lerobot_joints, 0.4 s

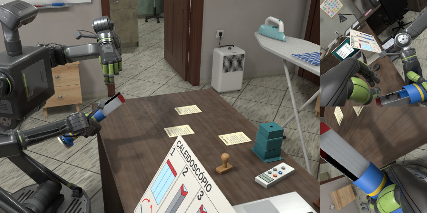R joints 69 56 -72 104 132 -65 69, 382 -81 139, -60 80 -2, 46 33 -82, 14, tips 16 33 122, 21 61 123, 4 61 122, -12 59 119, -28 72 109. L joints 97 12 -58 87 81 -84 18, 476 -74 304, 6 -7 -100, -55 83 -9, 6, tips 15 -36 124, 23 -57 125, 6 -57 125, -10 -40 65, -21 -39 59. Torso joints 287. Base. Camera 990 -1218 796, -23 87 -44, 97 26 0
{"right_j1.pos": 68.8, "right_j2.pos": 56.2, "right_j3.pos": -71.9, "right_j4.pos": 104.1, "right_j5.pos": 132.2, "right_j6.pos": -64.8, "right_j7.pos": 69.2, "right_grip.pos": 14, "right_thumb_x.pos": 16.0, "right_thumb_y.pos": 32.5, "right_thumb_z.pos": 121.7, "right_index_x.pos": 21.2, "right_index_y.pos": 61.3, "right_index_z.pos": 122.9, "right_middle_x.pos": 3.8, "right_middle_y.pos": 61.2, "right_middle_z.pos": 122.3, "right_ring_x.pos": -12.4, "right_ring_y.pos": 59.1, "right_ring_z.pos": 119.3, "right_little_x.pos": -27.6, "right_little_y.pos": 72.2, "right_little_z.pos": 108.6, "left_j1.pos": 97.4, "left_j2.pos": 12.2, "left_j3.pos": -57.9, "left_j4.pos": 86.6, "left_j5.pos": 81.4, "left_j6.pos": -83.9, "left_j7.pos": 17.6, "left_grip.pos": 6, "left_thumb_x.pos": 15.3, "left_thumb_y.pos": -36.2, "left_thumb_z.pos": 124.0, "left_index_x.pos": 23.4, "left_index_y.pos": -56.9, "left_index_z.pos": 125.3, "left_middle_x.pos": 6.2, "left_middle_y.pos": -56.9, "left_middle_z.pos": 125.0, "left_ring_x.pos": -10.0, "left_ring_y.pos": -40.0, "left_ring_z.pos": 65.5, "left_little_x.pos": -21.0, "left_little_y.pos": -39.1, "left_little_z.pos": 58.9, "t1.pos": 286.7, "forward.pos": 0.0, "left.pos": 0.0, "turn_left.pos": 0.0}

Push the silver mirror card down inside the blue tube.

{"right_j1.pos": 63.7, "right_j2.pos": 54.9, "right_j3.pos": -64.4, "right_j4.pos": 102.5, "right_j5.pos": 135.0, "right_j6.pos": -59.4, "right_j7.pos": 48.2, "right_grip.pos": 0, "right_thumb_x.pos": 19.4, "right_thumb_y.pos": 50.8, "right_thumb_z.pos": 115.8, "right_index_x.pos": 20.1, "right_index_y.pos": 50.0, "right_index_z.pos": 120.4, "right_middle_x.pos": 3.8, "right_middle_y.pos": 61.2, "right_middle_z.pos": 122.3, "right_ring_x.pos": -12.1, "right_ring_y.pos": 57.8, "right_ring_z.pos": 119.2, "right_little_x.pos": -26.6, "right_little_y.pos": 70.1, "right_little_z.pos": 108.1, "left_j1.pos": 106.1, "left_j2.pos": 6.9, "left_j3.pos": -56.3, "left_j4.pos": 64.3, "left_j5.pos": 86.8, "left_j6.pos": -91.1, "left_j7.pos": 4.1, "left_grip.pos": 8, "left_thumb_x.pos": 15.3, "left_thumb_y.pos": -35.2, "left_thumb_z.pos": 124.0, "left_index_x.pos": 23.4, "left_index_y.pos": -58.0, "left_index_z.pos": 125.3, "left_middle_x.pos": 6.2, "left_middle_y.pos": -58.0, "left_middle_z.pos": 125.0, "left_ring_x.pos": -10.0, "left_ring_y.pos": -40.0, "left_ring_z.pos": 66.5, "left_little_x.pos": -21.0, "left_little_y.pos": -39.1, "left_little_z.pos": 60.0, "t1.pos": 286.9, "forward.pos": 0.1, "left.pos": -0.2, "turn_left.pos": 0.0}
